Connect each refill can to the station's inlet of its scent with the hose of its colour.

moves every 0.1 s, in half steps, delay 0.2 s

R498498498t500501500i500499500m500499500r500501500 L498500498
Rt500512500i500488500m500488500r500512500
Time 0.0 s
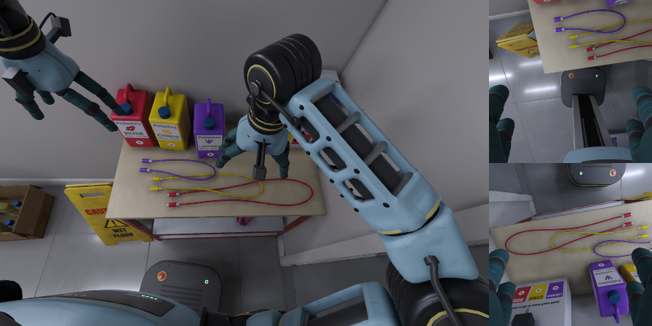C562 R512600303500600500401500510112t519434631i519566631m481566631r481434631e557563245 L428589317500600500600500490112t519566631i519434631m481434631r481566631e372554268

R498494498
R498492498t500511500i500489500m500489500r500511500
Rt500510499i500490499m500490499r500510499
Rt500511500i500490500m500490500r500510500
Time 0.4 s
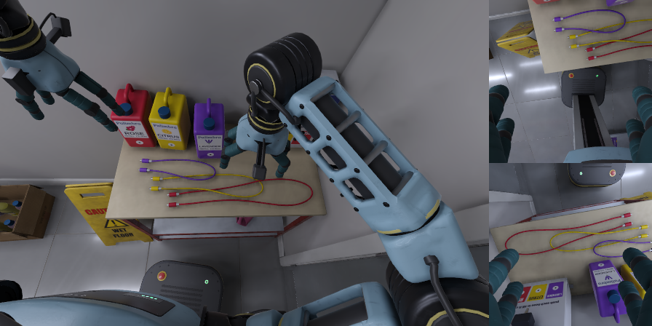C562 R512599303500600500401500510092t519446631i519555632m481555632r481445632e557563245 L428590317500600500600500490112t519566631i519434631m481434631r481566631e372554268

Rt500511500i500489500m500489500r500511500
Rt500512500i500489500m500489500r500511500
Rt500512500i500489500m500489500r500511500
Rt500512500i500489500m500489500r500511500
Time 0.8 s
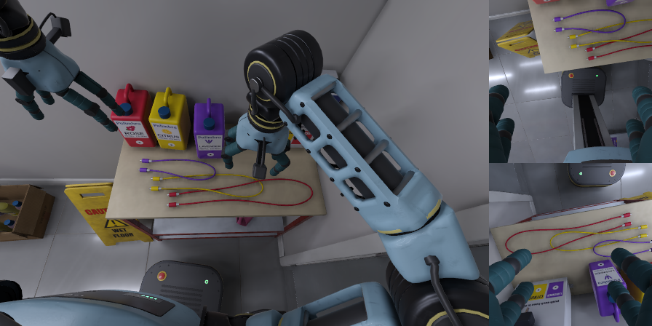C562 R511599303500600500401500510068t519459631i519543631m481543631r481457631e557563245 L428590317500600500600500490112t519566631i519434631m481434631r481566631e372554268

Rt500512500i500489500m500489500r500511500
R499498496t500511500i500488500m500488500r500512500
Rt500505500i500488500m500488500r500512500
Rt500504500i500494500m500494500r500506500
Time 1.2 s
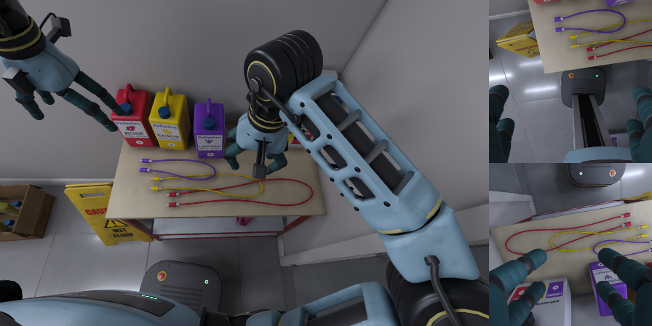C562 R511599303500600500401500510041t519474631i519531632m481531632r481469632e557563245 L428590317500600500600500490112t519566631i519434631m481434631r481566631e372554268

Ri500498499m500498499r500502499
Rt500508498i500491497m500491497r500509497
Rt500501500i500498500m500498500r500502500
hold
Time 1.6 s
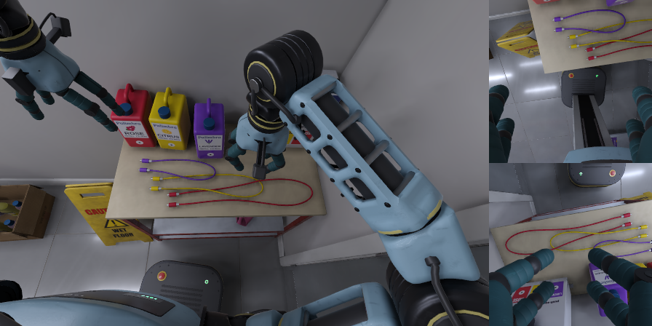C562 R511599303500600500401500510028t519479631i519523631m481523631r481477631e557563244 L428590317500600500600500490112t519566631i519434631m481434631r481566631e372554268

R505498495
R515496492502500500500
R530494487504502503500
R548494481508502503500
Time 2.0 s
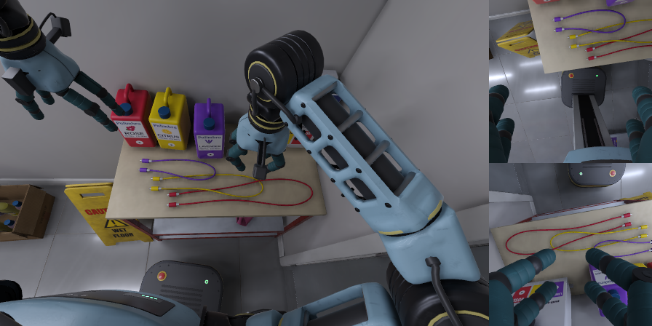C562 R512598303500600500401500510028t519478631i519522631m481522631r481478631e557563244 L428590317500600500600500490112t519566631i519434631m481434631r481566631e372554268

R561494475509502506500 L501498496
R574498469509500506500e545536444
R581504462511498508500e550548437
R582512454513496510500e555566432
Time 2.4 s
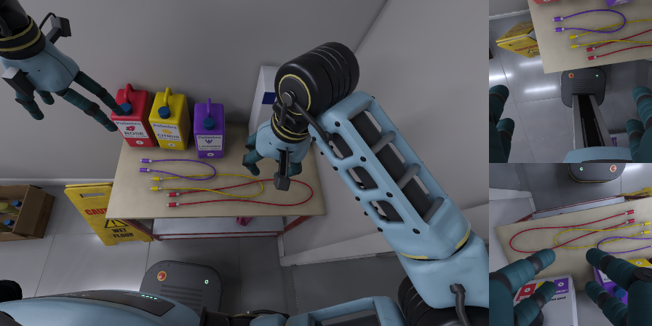C562 R522598299496600505401496511028t519478631i519522631m481522631r481478631e564568236 L428589317500600500600500490112t519566631i519434631m481434631r481566631e372554268

R577522451514492514500e557586434
R567534450516486517500e554608442
R552546454517480519500e546624453
R531556460519472521500e537642469
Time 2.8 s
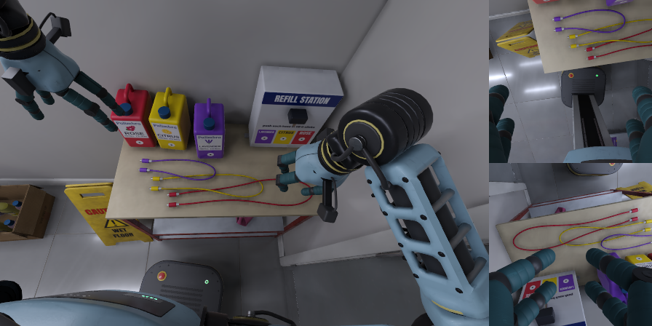C562 R536601292487598514401486506028t519478631i519522631m481522631r481478631e575583224 L428589317500600500600500490112t519566631i519434631m481434631r481566631e372554268

R504566474521464524500e523652494
R471572491520456525500e508660524
R437574512518448527500e492646553
R404564529512444524500e479618584
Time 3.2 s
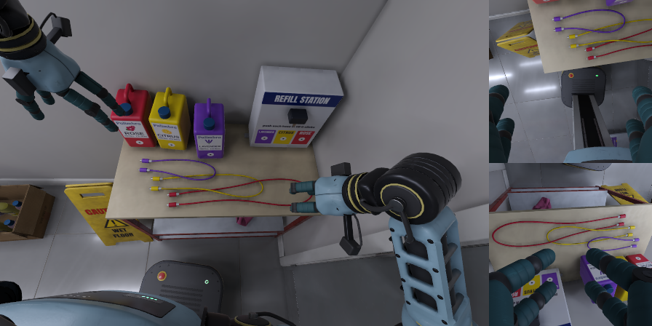C562 R539612287470593522405473484028t519478631i519522631m481522631r481478631e580610222 L428589317500600500600500490112t519566631i519434631m481434631r481566631e372553268

R383550538507440519500e470584602
R367538534506438513500e459558617
R354530525507434507500e452536622
R348522512508432499500e446514623
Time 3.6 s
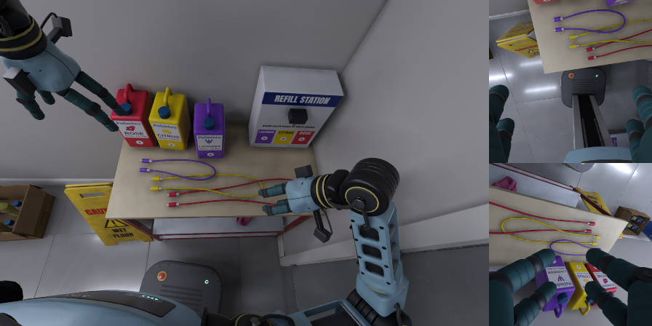C562 R520623293451586513421463450028t519478631i519522631m481522631r481478631e575628238 L428589317500600500600500490112t519566631i519434631m481434631r481566631e372554268

R348518500512432490500e440494620
R354516487513432482500e439472614
R366520477516434476500e437456603
R383524469517440472500e435446591
